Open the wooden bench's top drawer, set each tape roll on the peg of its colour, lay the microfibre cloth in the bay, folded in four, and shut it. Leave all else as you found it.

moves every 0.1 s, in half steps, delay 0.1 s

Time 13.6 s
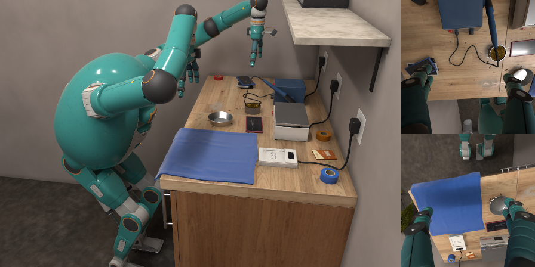C528 R488604529500600500528500596126t500425646i512574647m488574647e473580465 L559604615500600500473500404126t500575645i512426647m488426647e513580662

hold
R500494500 L500494500
R498480501e499484502 L498478501e496478501
R498462501501500498500e495466503 L498460501501500498500e492458500
R498450501e491452504 L498446499499500498500e492450498
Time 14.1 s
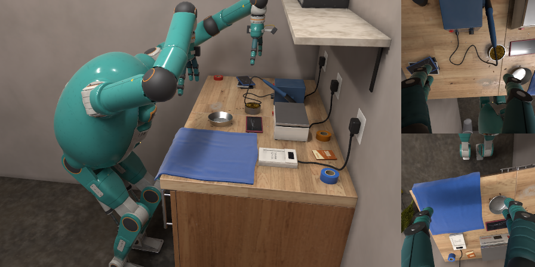C528 R488601529500600500528500596126t500425646i512574647m488574647e473579465 L559600615501600500473501404126t500575645i512426647m488426647e512578662

R498446499498500499500e490448506 L498444499e496454493
R498444499e488446505 L500444500e494452492
R500452500e489452503 L500454500e493454494
R500460500e489460501 L500460500e493458496
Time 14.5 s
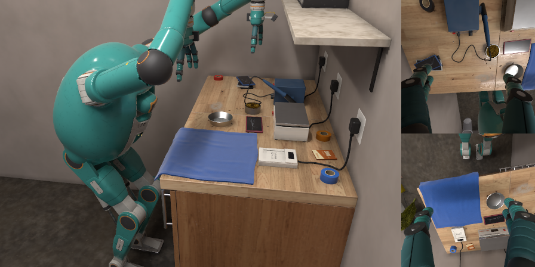C528 R488589530501600500528500596126t500425646i512574647m488574647e471568466 L559588615501600500473500404126t500575645i512426647m488426647e511567660

R501462498e489462501 L500462500e493460496
R502474499e492472500 L502476499e495466497
R504492499501500502500e494486498 L504496499501500502500e497478497
R504502499 L504506499
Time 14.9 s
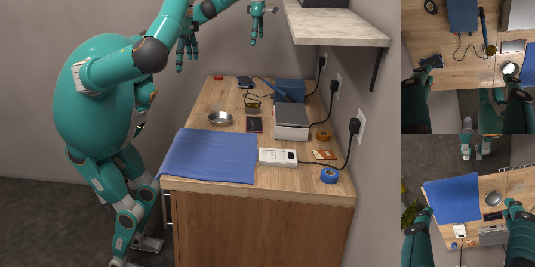C528 R488582529501600500528500596126t500425646i512574647m488574647e468560467 L559581615501600500473500404126t500575645i512426647m488426647e510558659

hold
R500498500
hold
hold
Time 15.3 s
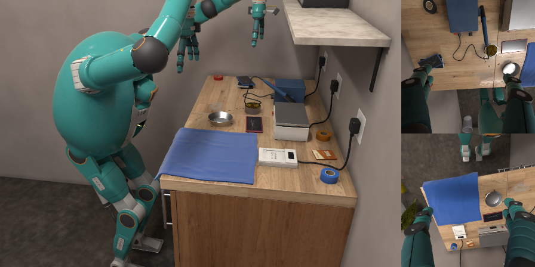C528 R488583529499600500528500596126t500425646i512574647m488574647e468559466 L559583615500600501473501404126t500575645i512426647m488426647e510557659

B499498504
B495492514
B491484527
B488477539
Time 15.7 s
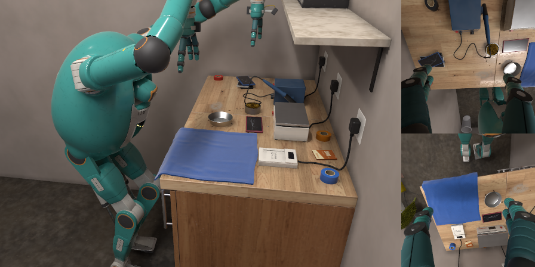C528 R488583530499600500525500597126t500425646i512574647m488574647e469559466 L557583617500600500475500403126t500575645i512426647m488426647e507557660

L495496497 B485472549
B483468555
B482466558
B482466557
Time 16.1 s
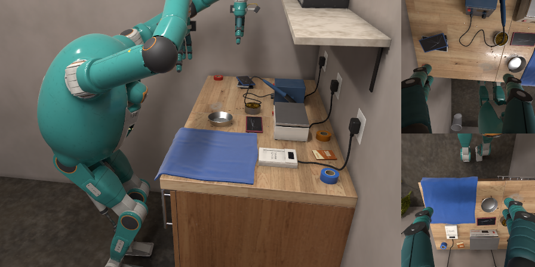C528 R484583532499600500510500599126t500425646i512574647m488574647e475559466 L539583629500600500490500400126t500575645i512426647m488426647e486557663

B484469554
B486472548
B488477539
B491484528
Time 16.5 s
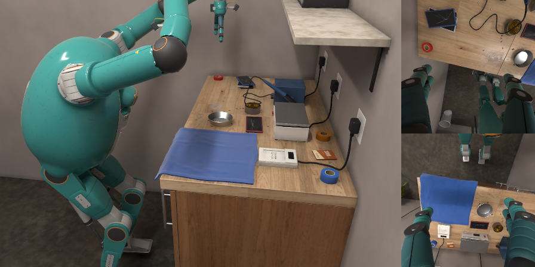C528 R480583533499600500495500600126t500425646i512574647m488574647e481559467 L519582637500600500506500400126t500575645i512426647m488426647e460557663

B495492515
hold
hold
hold
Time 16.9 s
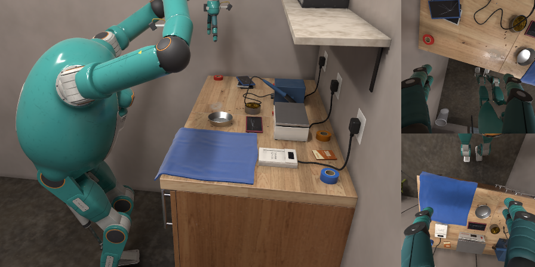C528 R479583533500600500491500600126t500425646i512574647m488574647e483559467 L514582638500600501510501400126t500575645i512426647m488426647e451557662

hold
hold
hold
hold
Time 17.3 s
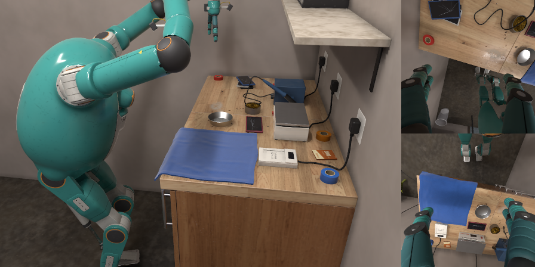C528 R479583533500600500491500600126t500425646i512574647m488574647e483559467 L514582638500600501510501400126t500575645i512426647m488426647e452557662

R498510493500496500500t500504500i500496500m500496500e493496486 L499508502499498498500t500496500i500504500m500504500
R496524484502490499500t500512500i500488500m500488500e486494467 L495516503495494495500t500488500i500512500m500512500e478500519
R494538469502482499500e476498444 L492532508490488491500t500488500i500512500m500512500e464506534
R494550455502474499500t500510499i500489499m500489499e468504427 L488546513485482486500t500490500i500511500m500511500e450518549
